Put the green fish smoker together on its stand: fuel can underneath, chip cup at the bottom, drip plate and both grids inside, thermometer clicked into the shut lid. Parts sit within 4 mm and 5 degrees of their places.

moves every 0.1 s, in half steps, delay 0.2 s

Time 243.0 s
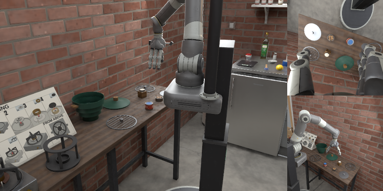C522 R519615690500600500466500406152t500408676i530590678m500590678r470590678e563499615

hold
Ri500503499r500503499
Ri500513494r500513494
Ri500520490r500520490
Ri500528482r500528482
Ri500522485r500522485
Ri500515489r500515489
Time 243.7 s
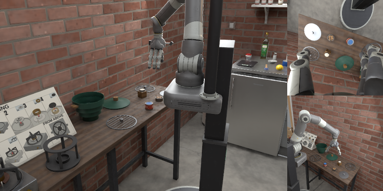C522 R519615690500600500466500406152t500408676i530605672m500590678r470605672e563499615

Ri500508494r500508494
hold
Rt500501500m500499500
R493510493500502497500t500509500m500491500
R484524482498506494500t500512500m500488500
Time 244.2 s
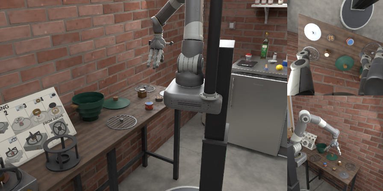C522 R519615690500600500466500406152t500407676i530624658m500590678r470624658e563499615

R471546467495510488500t500511500m500489500
R462566454493514483500t500509499m500490499
R455578446490514480500t500508499m500489499
R452582446490514480500t500507500m500489500
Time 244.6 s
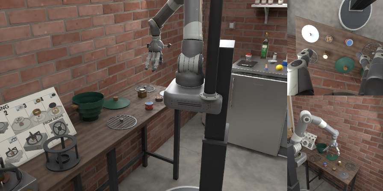C522 R516621686505600498462500407137t500418676i530624658m500579679r470624658e560500618

R455584449491514481500t500507500m500488500
R459586451491514484500t500507500m500488500
R463590455492514485500t500508500m500490500
R468594461492512488500t500508500m500495500e451564565
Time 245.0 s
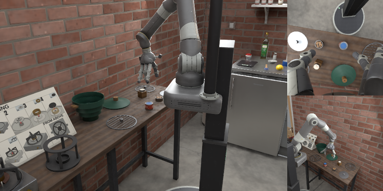C522 R506639674519598489452500413117t500426676i530624658m500566678r470624658e550508632

R476594470493508493500t500508500m500497500e460566560
R487590485496504496500t500509500e464560550
R495572491t500498500m500498500e475546535
R497546497t500506500i500499501m500484499r500499501e489528521
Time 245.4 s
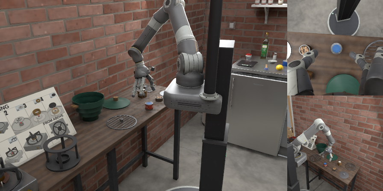C522 R499663665528594481443500418098t500435676i530624658m500557678r470624658e537525649

R500522500t500502499i500501499m500499500r500501499e497514511
R500508500t500505499m500502500
Rt500503500
Rt500502500i500502498r500502498
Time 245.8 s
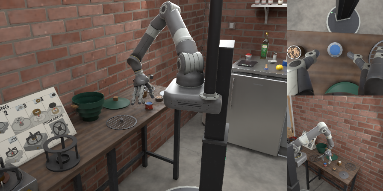C522 R498672664528594480443500418086t500439676i530623658m500548678r470623658e535530652

hold
hold
R503508497t500505500i500502498m500495500r500502498
R506518495t500512500m500488500
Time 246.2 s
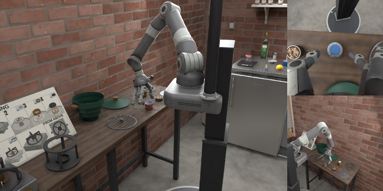C522 R498672664528594480443500418090t500441676i530623659m500555678r470623659e535530653

R507528493t500512500m500488500
R509530495t500512500m500488500
R509524495t500511500m500488500
R504516496t500512500m500490500
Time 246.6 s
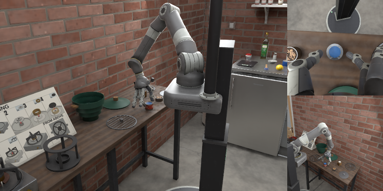C522 R500678663528594480443500418068t500452676i530622659m500543678r470622659e534532654

Rt500506500m500495500
R500502500t500505500m500501500
Rt500504499i500501499m500492498r500501499
R501498499t500510498i500498502m500483496r500498502
R501488499t500514496i500494505m500475493r500494505
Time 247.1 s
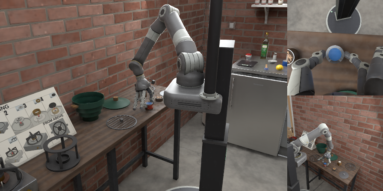C522 R501680663528594480443500418053t500461676i530622659m500537678r470622659e534534655

R500478500i500492507r500492507
R500472500t500515496i500491507m500476493r500491507
R500474500i500493505r500493505
R500482500i500495504r500495504
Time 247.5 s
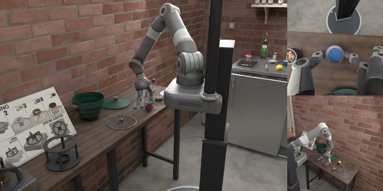C522 R501676663528594481443500418050t500461676i530614666m500535678r470614666e535531653

hold
hold
hold
R491488490500504500500
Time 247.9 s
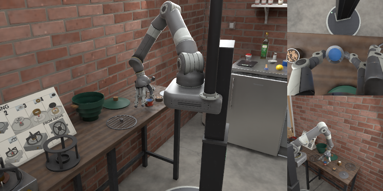C522 R501674663528594480443500418050t500461676i530607671m500535678r470607671e535529652

R480476475500510500500
R462476451501518499500
R448480429499526499500
R440486420499530499500e480492486
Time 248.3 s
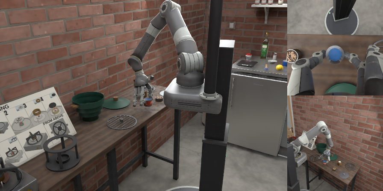C522 R496670657526594479437500422050t500461676i530606671m500535678r470606671e534526650

R438488421500530500500
R440492420499530501500
R438494418499530501500
R440496417500530500500
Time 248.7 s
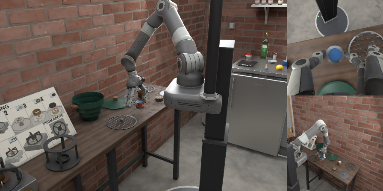C522 R483667639521594473421500439050t500461676i530606671m500535678r470606671e528525646

R440498417500530500500
R438498418499530501500
R440498420499530501500
R440498420499532501500
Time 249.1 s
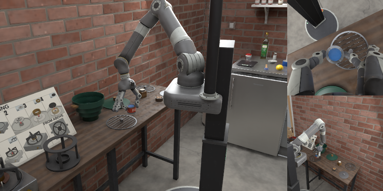C522 R471667622516594470410501456050t500461676i530606671m500535678r470606671e521524642

R438498418500532503500e466502480
R440498417500530503500
R441498419499530501500
R438498418499530501500
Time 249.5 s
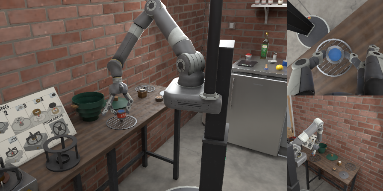C522 R455667602507594467402501482050t500461676i530606671m500535678r470606671e511524635

R438498418500530503500
R438498418500530503500
R440498420499530501500
R438500418500530500500
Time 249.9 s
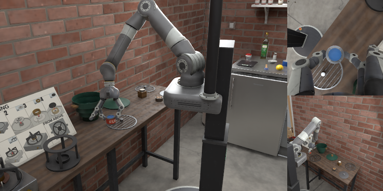C522 R441666583499594466400501505050t500461676i530606671m500535678r470606671e500524626

R438500418501530501500
R438500418500530503500
R441500419500532503500
R440502420501530501500
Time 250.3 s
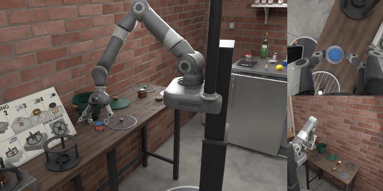C522 R428667565491594467404501529050t500461676i530606671m500535678r470606671e490524612

R440504420501530501500
R444510424500528503500
R454516436500522503500
R472520463501514501500
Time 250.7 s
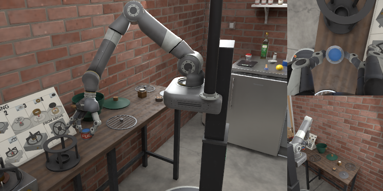C522 R414668547484594470413501550050t500461676i530606671m500535678r470606671e482526594

R489520488
R497512500
hold
R501500501
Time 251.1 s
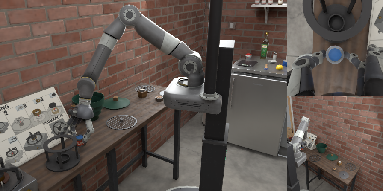C522 R411672542482594472417501555050t500461676i530606671m500535678r470606671e479529588

hold
hold
hold
hold
R494502490
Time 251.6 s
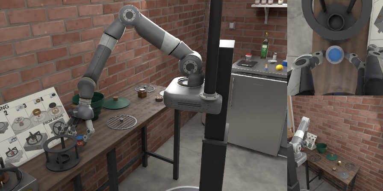C522 R411672542481594472417500555050t500461676i530606671m500535678r470606671e478529588

R486506478
R479510468
R477512462
R479512468
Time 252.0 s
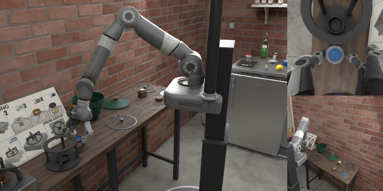C522 R408674538482594472417500555050t500461676i530606671m500535678r470606671e476532584

R484512476
R491512487
R499512496
hold
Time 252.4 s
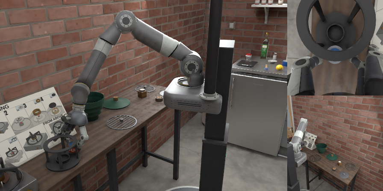C522 R404676532482594472417500555050t500461676i530606671m500535678r470606671e474535580

R500500500
hold
hold
Rt500511498i500501499m500482496r500501499
Rt500504499m500494499
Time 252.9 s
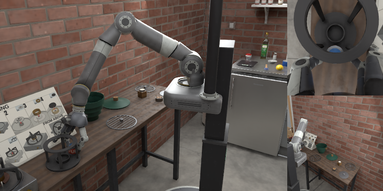C522 R404678532481594472417500555050t500461676i530606671m500535678r470606671e473536580

Rt500499500i500501500m500501500r500501500
Rt500498500m500502500
Rt500497500i500503498m500503500r500503498
Rt500496500m500504500
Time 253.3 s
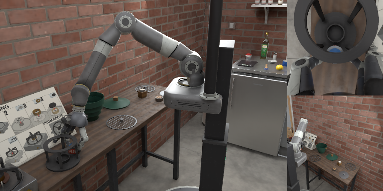C522 R404678532481594472417500555054t500460676i530605672m500537678r470605672e473536580

Rt500488500i500509494m500512500r500509494
R500500500t500491500i500512491m500510500r500512491
Ri500510493m500508500r500510493
Ri500506495r500506495
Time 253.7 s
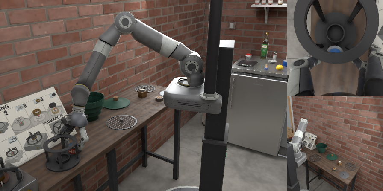C522 R404678532481594472417500555066t500454676i530610669m500543678r470610669e473536580

R501498501i500505496r500505496
R506482510i500507494r500507494
R514466519499502501500i500507494r500507494
R528452523493514507500
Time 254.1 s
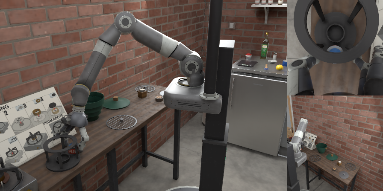C522 R404676533481594472417500555075t500450676i530620662m500548678r470620662e474535580

R538448522487526509500
R541464507482536513500
R537488491480542520500
R535500482482544522500
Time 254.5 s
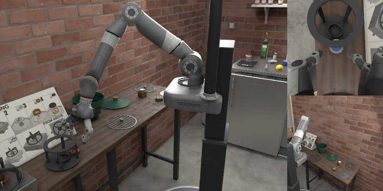C522 R411667537472591469425500567076t500450676i530624657m500548678r470624657e481526586

R532500482485542522500e500502506
R531502483486542523500e491506481
R531504481487540525500e483510451
R527504479490540525500e479516422
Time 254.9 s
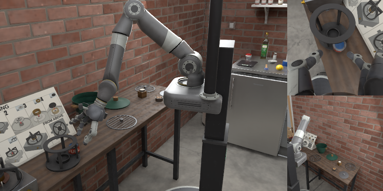C522 R418666533444578472455500589076t500449676i530625657m500548678r470625657e483524589

R522506480493542528500e475526399
R520510480495542528500e473542388
R514514477498542528500
R510518475501544531500
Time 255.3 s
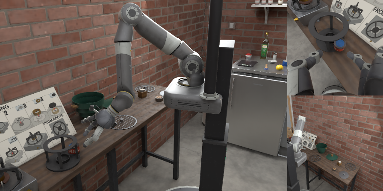C522 R423667529424564488485501599076t500449676i530625657m500548678r470625657e478529570

R507520475502546533500
R505522472507546532500
R500526470509546532500
R496528471509546532500
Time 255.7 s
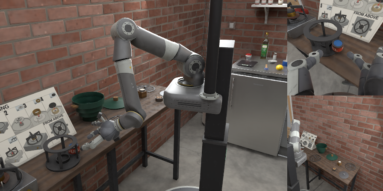C522 R425670525412545516518500598076t500449676i530625657m500548678r470625657e473546546

R496526474511542528500
R497522479511534522500
R498516483508524515500
R499510490504514510500
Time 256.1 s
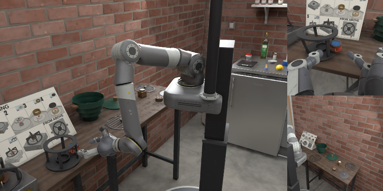C522 R424674521414527543544500590076t500449676i530625657m500548678r470625657e477561527

R499504496501506504500
hold
hold
R485504510
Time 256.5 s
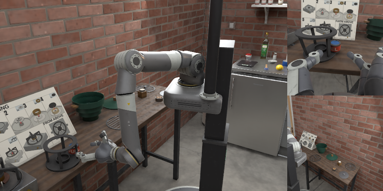C522 R424676519417521551552500585076t500449676i530625657m500548678r470625657e480569519

R468510521e480512523
R456512529e474514531
R451510533e475510533
R454506530e478510530
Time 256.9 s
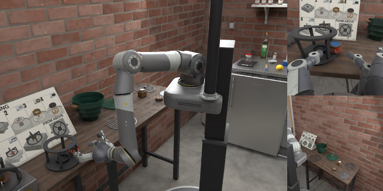C522 R418678523417521552553500585076t500449676i530625657m500548678r470625657e477571523

R460504525
R468502521
R476500516
R487500509
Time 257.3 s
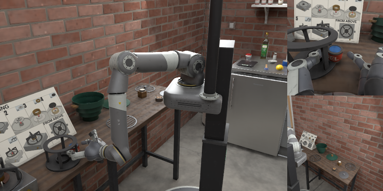C522 R409679528417521552553500585076t500449676i530625657m500548678r470625657e473573528

hold
hold
hold
Rt500508500m500492500
Rt500512500m500488500
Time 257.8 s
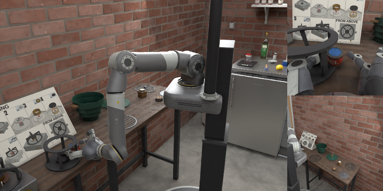C522 R407679529417521551552500585076t500449676i530625657m500548678r470625657e472573530

Rt500512500m500488500
Rt500501500m500499500
Rt500508499i500498501m500487498r500498501
Rt500503500i500500499m500497500r500500499
